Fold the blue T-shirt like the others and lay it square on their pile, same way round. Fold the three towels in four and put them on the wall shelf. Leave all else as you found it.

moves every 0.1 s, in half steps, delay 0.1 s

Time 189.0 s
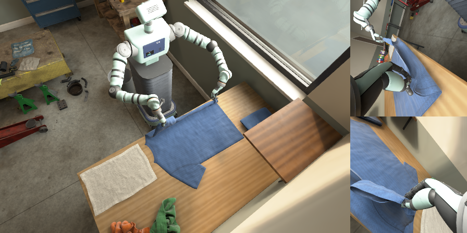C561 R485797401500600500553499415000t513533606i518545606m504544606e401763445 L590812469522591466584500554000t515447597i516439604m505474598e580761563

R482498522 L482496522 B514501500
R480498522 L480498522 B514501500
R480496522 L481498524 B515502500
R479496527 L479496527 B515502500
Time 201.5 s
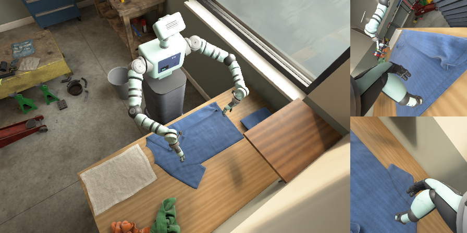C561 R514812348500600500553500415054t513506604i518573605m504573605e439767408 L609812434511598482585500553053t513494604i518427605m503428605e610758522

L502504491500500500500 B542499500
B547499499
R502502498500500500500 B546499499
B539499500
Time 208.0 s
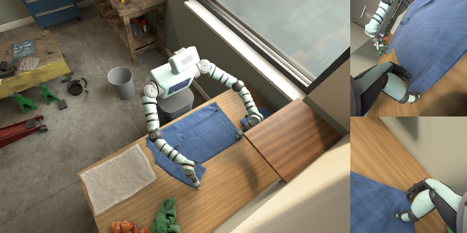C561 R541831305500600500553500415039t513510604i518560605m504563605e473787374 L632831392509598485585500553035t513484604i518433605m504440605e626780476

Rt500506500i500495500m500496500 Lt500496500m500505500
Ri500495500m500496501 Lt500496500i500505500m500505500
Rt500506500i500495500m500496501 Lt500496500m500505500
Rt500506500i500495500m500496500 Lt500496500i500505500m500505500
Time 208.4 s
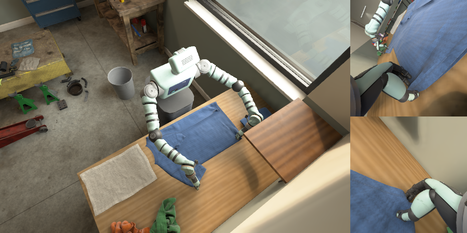C561 R541831305500600500553500415032t512512604i518555605m504559605e473787374 L632831392509598485585500553027t513480604i517435605m504446605e626780476

Rt500506500i500495500m500495500 Lt500496500m500505500
Rt500506500i500495500m500495500 Lt500496500i500505500m500506500
Ri500495500 Lt500496500i500505500m500506500
Rt500507500i500494500m500496500 Lt500496500i500505500m500506500
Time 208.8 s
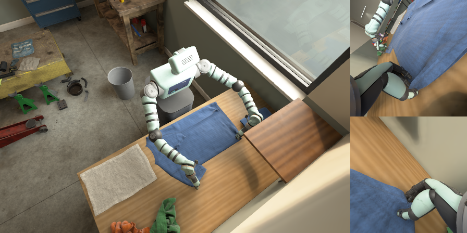C561 R541831305500600500553500415024t512515605i518549606m504553605e473787374 L632831392509598485585500553019t513476605i517437606m504452606e626780476

Ri500494500m500496500 Lt500495500i500506500m500506500
Rt500508500i500494499m500496500 Lt500495500i500506500m500506500
Rt501508499i500493498m500496500 Lt500495500i500507500m500506500
Rt501504499m500496500 Lt500495500i501502499m500505499
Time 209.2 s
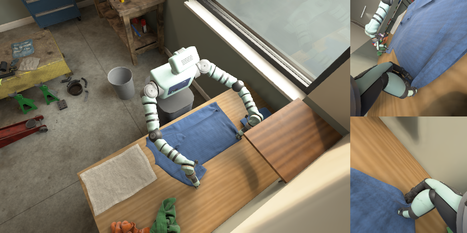C561 R541831306500600500553500415015t512518605i518542605m504548605e473787374 L632831392509598485585500553011t513472605i517439606m503458606e626780476

Rm500496500 Lt500494499
Rt500501500m500496500 Lt500492499
Rm500496500 Lt501490497i500506499m501505497
Rm500496500 Lt503474489i499517496m501511494
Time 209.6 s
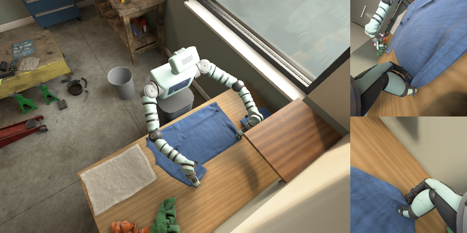C561 R541831305500600500553500415009t512519604i518538604m504543605e473787374 L632831392509598485585500553009t512470605i518439605m503459607e626780476

Rm500496500 Lt506462476i499527490m502517489
Rt501505500i500503501m500499500 Lt507459472i499526489m501519488
R498502502t502522494i499492496m500496497 L498500502i499519491
R497496505t505537484i497482489m501491494 L497494505498500498500i498518491
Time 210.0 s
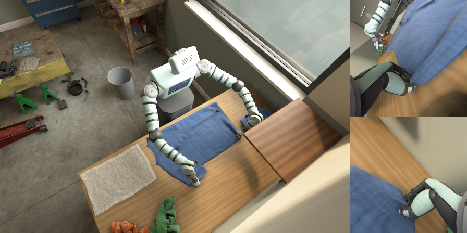C561 R541831305500600500553500415007t512520605i518539604m504540605e473787374 L632831392509598485585500553000t515464603i518451603m503460606e626780477

R495490505t506542476i496476484m501488492 L497490507i498519491m502516489
R495482507t506541476i494477485m501488493 L497488507495500497500
R496480509i495475483 L497486507
R494480509i495474482m501488493 L497486507495500497500t503465474m501509493
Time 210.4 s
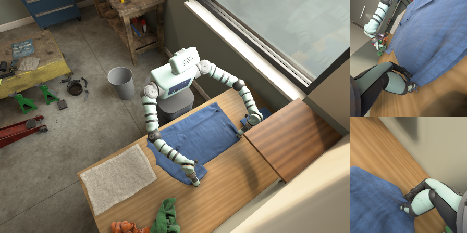C561 R541829306500600500553500415000t512527604i518539604m504537603e471787374 L632829392511598483585500553000t517462603i520449603m504467602e627780479

R493482507t507541475i495473481m501487492 L497488507i496521490
R495482507m501486492 L497488507498498498500
R497486507t507542475 L497490505498498498500
Rt506542474 L496494503498500498500t503465474
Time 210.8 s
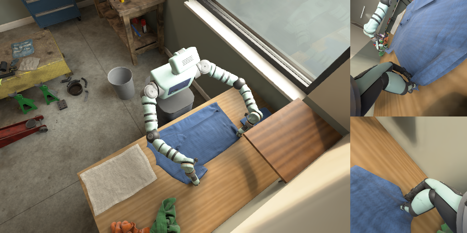C561 R540826307500600500553500415000t513527604i518539604m504537604e469786373 L632827393513597480584500554000t517462603i520449604m504467602e629779482

L498496502
hold
hold
hold
R491476514498500498500 L494488509495500497500
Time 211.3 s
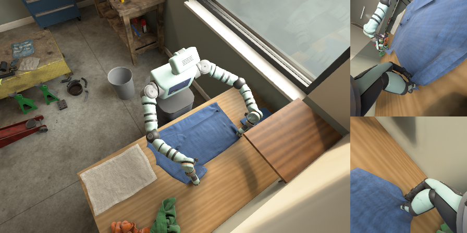C561 R540826307500600500553500415000t513528604i518539604m504536604e469786373 L632827393513597480584500554000t516462603i519449604m504467602e629779483

R483456526495500497500 L491478514493500495500
R480450531495500497500 L489472517493500495500
R482452530495500497500 L489474517493500495500
R482454530495500497500 L489476517491500496500
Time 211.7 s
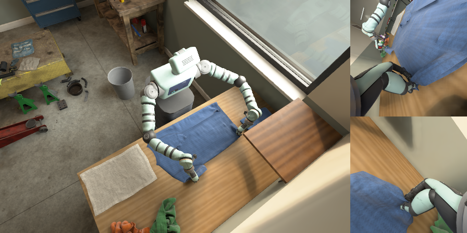C561 R538818312502600497553496415000t513528604i518539604m504536604e462786372 L631823395516596476584500554000t516462603i519449604m504467602e631778488

R480456533495500497500 L489478517491500496500
R477460537495498497500 L488480519493500495500
R474464540495498497500 L486480521495500497500
R474466542497500496500 L486482521495500497500
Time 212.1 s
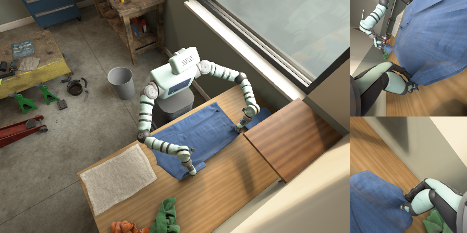C561 R534809319504600492553491416000t513528604i518539605m504536604e453784372 L629819399519593470584500554000t517462603i519449604m504467602e633776495

R476468542497500496500 L486482521495500497500
R476466540495500497500e465484501 L488482521495500497500
R474468542 L488486521495500497500
R472476545497500496500 L486488523495500497500
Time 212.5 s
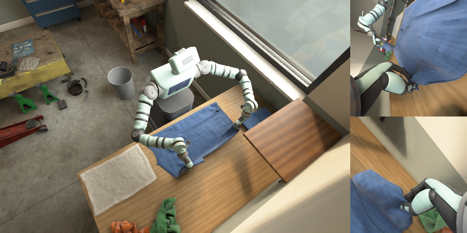C561 R529802327507599488553487416000t513528604i518539605m504537604e444782373 L626815403521592466584500554000t517462603i519449604m504467602e634775501

R471482547495500497500 L484490524495500497500
R469484547495500497500 L484490524
R469486547497500496500 L486492523498502498500
R469486547498500498500 L486492521495502497500
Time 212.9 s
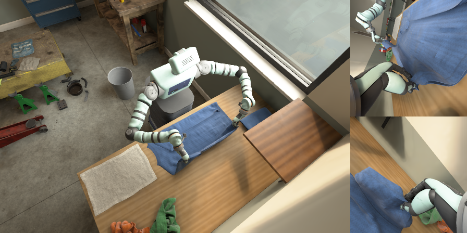C561 R523798337509598485553482417000t513528604i518539605m504537604e435779375 L624813408524590463584500554000t517462603i519449604m504467602e634773507

R472486545498500498500 L486492521495500497500
R483490528498500498500 L491494514
R494496509
hold
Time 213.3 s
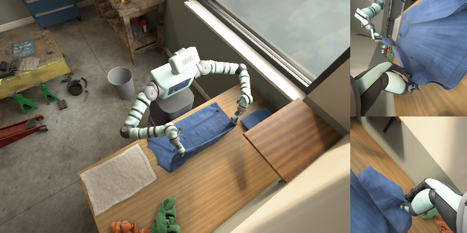C561 R517796346511598482552479417000t513528604i518539605m504537604e428776377 L621812412525588461585500553000t517462603i519449604m504467602e634772512

R500498500
hold
hold
hold
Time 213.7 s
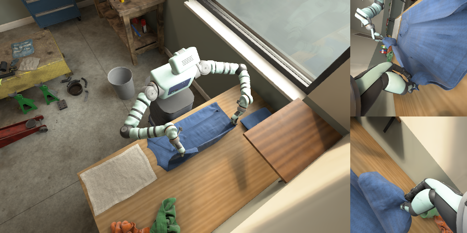C561 R518796346511598483552479417000t513528604i518539605m504537604e428776377 L621813411525589461585500553000t517462603i519449604m504467602e634772512

R498496500
R498496500
hold
R498496502
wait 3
R500496500
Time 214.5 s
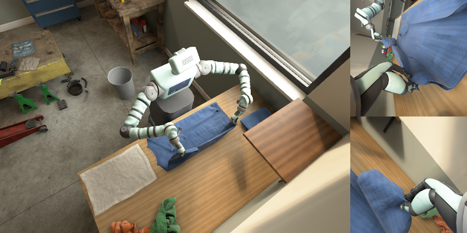C561 R517796346511598482552479417000t513528604i518539605m504537604e428776377 L621812411525589461585500553000t517462603i519449604m504467602e634772512

R502496498 L502498500 B499500500
R504498497 L503498495 B497500500
R503498495 L505496493 B495500500
R505496493 L505496493 B493500500
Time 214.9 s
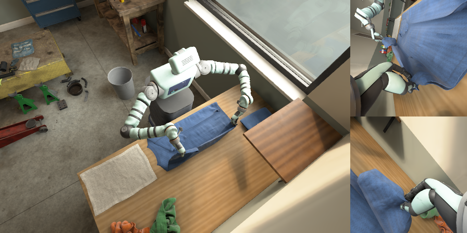C561 R518796345511598483552480417000t513528604i518539605m504537604e428776377 L622813411525589461585500553000t517462603i519449604m504467602e634772512

R508496488 L506496491 B492500500
R509496486 L510496488498500498500 B491499500
R511496483 L513498483 B489499500
R512498481 L512498481 B488500500
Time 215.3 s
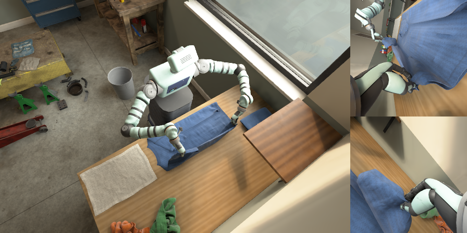C561 R518796345511598483552480417000t513528604i518539605m504537604e428777379 L622813411525588460585500553000t517462603i519449604m504467602e632773512

R514496481 L512496481 B487500499
R516496480 L516496480 B486500499
R516496478 L516496478 B485500500
R516496478 L516494476 B485499500
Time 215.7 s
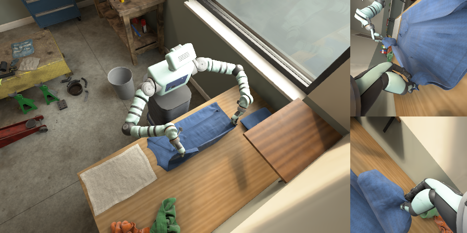C561 R518796345511598483552480417000t513528604i518539605m504537604e429778383 L622813411525588460585500553000t517462603i519449604m504467602e629774512

R517496476 L517496476 B485499500
R517498474 L517496476 B484500500
R517498474 L517498476 B483500500
R518494478 L518496478 B484499499
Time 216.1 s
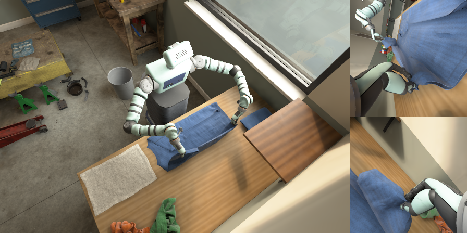C561 R518796345511598483552480417000t513528604i518539605m504537604e431779387 L622813411525588460585500553000t517462603i519449604m504467602e624775511

R517494476 L517496476 B484499499
R517498474 L517496474 B484500500
R516498476 L516498476 B485500500
R516496480 L516496480500498500500 B486499500
